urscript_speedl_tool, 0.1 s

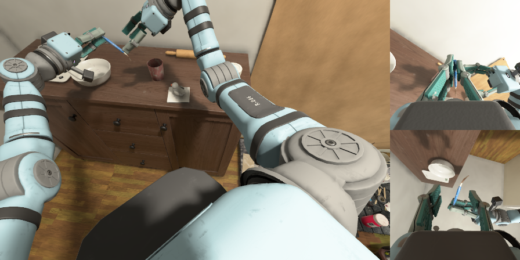R -201 267 520, -79 61 7, 3 15 -99, 62. L -288 249 514, 37 7 93, 65 -73 -21, 5. Camera 496, 0 82 57, 100 0 0

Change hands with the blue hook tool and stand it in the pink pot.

speedl(in_tool([0.100, -0.008, 0.072, 0.37, 0.52, -1.00]), a=5) # right
rq_move(55) # right
speedl(in_tool([-0.001, 0.014, -0.007, 0.01, -0.05, 0.22]), a=5) # left
rq_move(255) # left
